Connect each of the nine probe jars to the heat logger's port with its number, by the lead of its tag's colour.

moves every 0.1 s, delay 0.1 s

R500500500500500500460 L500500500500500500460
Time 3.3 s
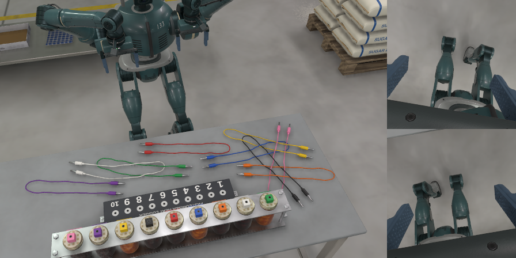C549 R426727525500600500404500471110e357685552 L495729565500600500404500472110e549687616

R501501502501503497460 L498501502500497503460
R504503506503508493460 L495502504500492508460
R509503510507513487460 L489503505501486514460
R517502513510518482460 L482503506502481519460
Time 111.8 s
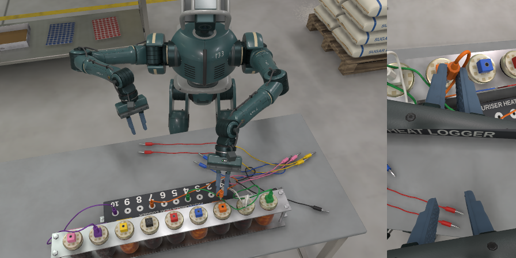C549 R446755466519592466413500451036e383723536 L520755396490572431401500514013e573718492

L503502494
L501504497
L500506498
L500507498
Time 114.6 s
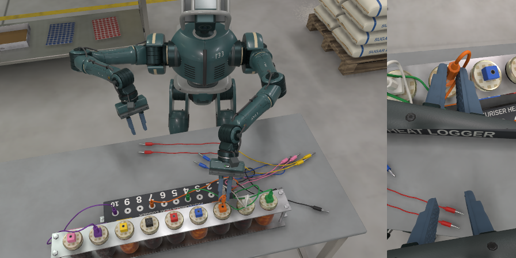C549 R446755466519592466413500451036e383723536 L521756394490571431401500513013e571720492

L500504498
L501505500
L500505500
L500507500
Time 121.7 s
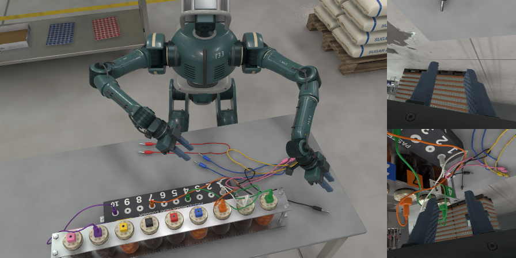C549 R495753438569571483524500597036e409718505 L622775418567570475534501594035e606722503

B500502503
B499508513
L501500500 B497516526
B496523537
B495527543
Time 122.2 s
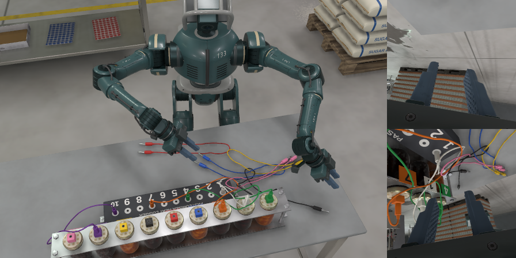C549 R507753438570571487518499598036e421718499 L635775426568570479529501596035e618722511

B495528544
B496525540
B497519531
B498511518
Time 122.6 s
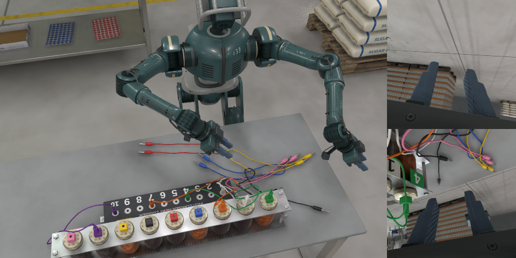C549 R538753442570571496506500600036e442718491 L666776446570571488516501599035e636722527

hold
R498500500
hold
hold
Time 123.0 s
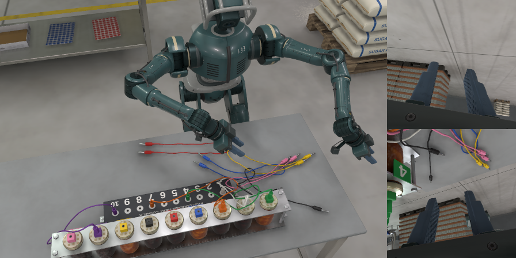C549 R541753442571571498504500600036e444718491 L670775449570570489515501599035e637722528

hold
hold
hold
R500493500
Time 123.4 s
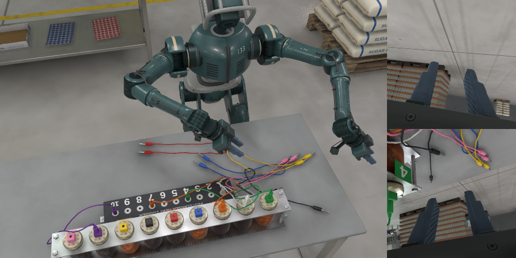C549 R541753442571571498504500600036e444718491 L670775449570570489514501599035e638722528

R500484500
R502473499
R506466498
R517467495
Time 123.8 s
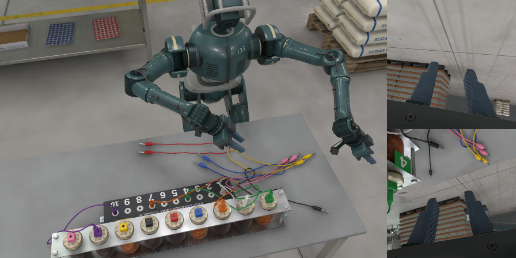C549 R543742442571571498504500600036e446714491 L670775449570570489514501599035e638722528

R529475492
R539495489e540494491
R543513486e543503490
R541531486e539514490
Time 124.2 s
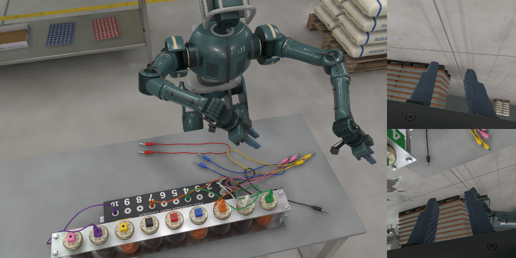C549 R558739437570571498503499600036e464712488 L670775449570570489514501599035e638722528

R536543489
R530550490
R525552492
R520552494499500500500
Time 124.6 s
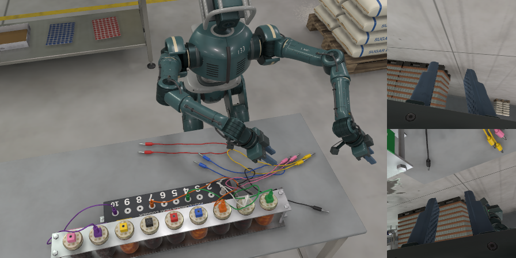C549 R571757434571571498503499600036e474720484 L670775449570570489514501599035e638722528

R514549495e515525496
R508544497e509520498
R504539499
R501535499
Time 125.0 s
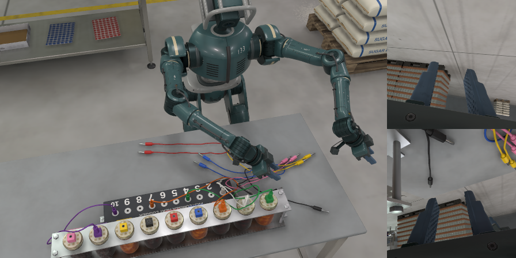C549 R577780432571571498503500600036e481734483 L670775449570570489514501599035e638722528

R500532499
R500524500
R500515501
R499506500
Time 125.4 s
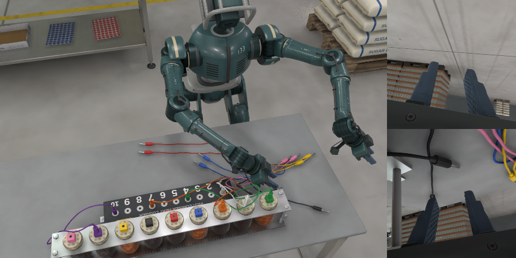C549 R577791432571571498503500600036e482740482 L670775449570570489514501599035e638722528

R499502500
R500500500
hold
R502501500500501500486
R513509503500505500500
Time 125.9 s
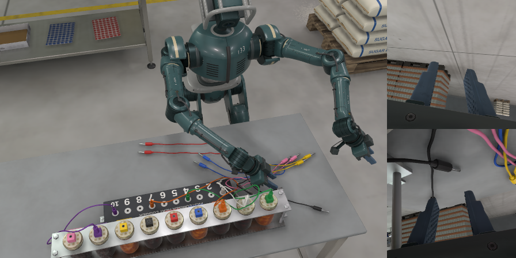C549 R577791432571571498503500600036e482741482 L670775449570570489514501599035e638722528

R524519507500509500500
R526525508500509500500
R520525506500508500500e518505503
R511521503500505500500
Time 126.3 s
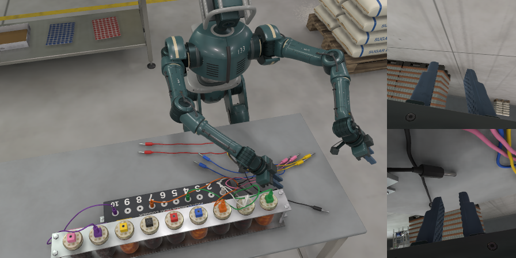C549 R585798434570571490514500599022e487742483 L670775449570570489514501599035e638722528

R503515501
R499512500
R499508499
R500504500
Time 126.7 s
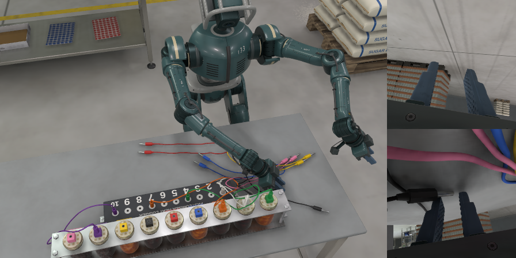C549 R588806435569571487518500598022e491746484 L670775449570570489514501599035e638722528

hold
R500502500
hold
R500502500500500500478
R500501500
hold
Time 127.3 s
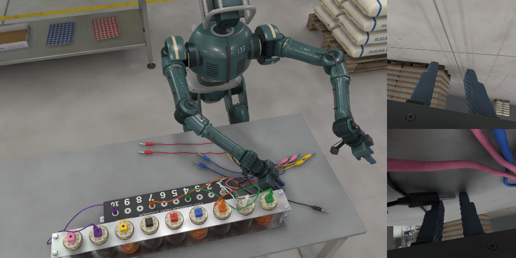C549 R588807435570570487518500598014e490746484 L670775449570570489514501599035e638722528

R500500499
hold
hold
hold
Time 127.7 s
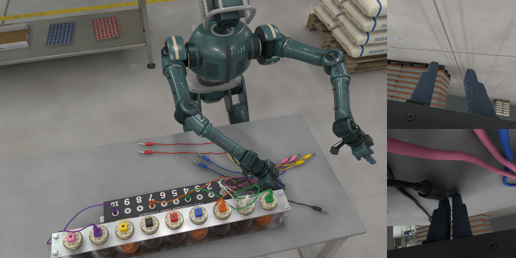C549 R588806435570570487518500598005e491746484 L670775449570570489514501599035e638722528

hold
R505496502500499500500
R510492504500498501500
R516493506500497501500
R519498507500497500500
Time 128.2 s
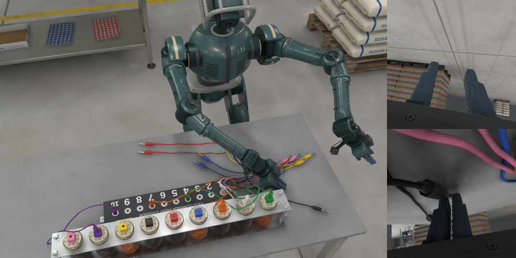C549 R591804436569571489516500599005e494746485 L670775449570570489514501599035e638722528

R517505506501497500500
R512507504500498500500
R506506503
hold
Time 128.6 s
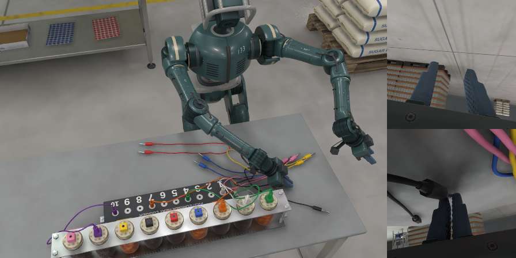C549 R597806439570571492512500599005e500749487 L670775449570570489514501599035e638722528

hold
R500500500500500500531
hold
hold
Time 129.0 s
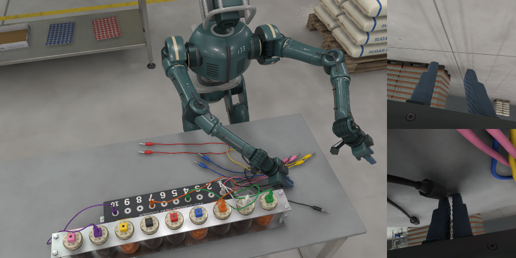C549 R597806439570571491512500599014e500749487 L670775449570570489514501599035e638722528

hold
hold
hold
hold
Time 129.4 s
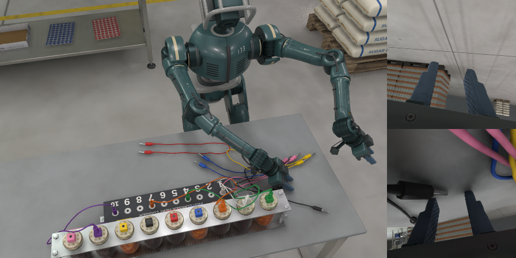C549 R597806439570571491512500599036e500749487 L670775449570570489514501599035e638722528

hold
R500499500
R495496500
R489493501
R483493501
R480495503500499499500e474490492
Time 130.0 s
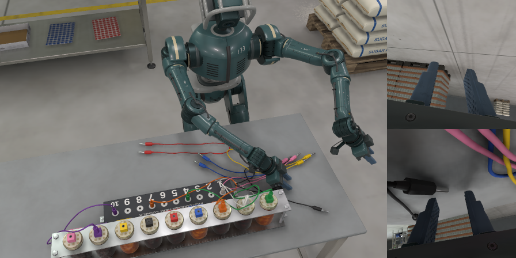C549 R594804439570571491512500599036e497747486 L670775449570570489514501599035e638722528

R481498502e477492494
R487502502
R493502501
hold
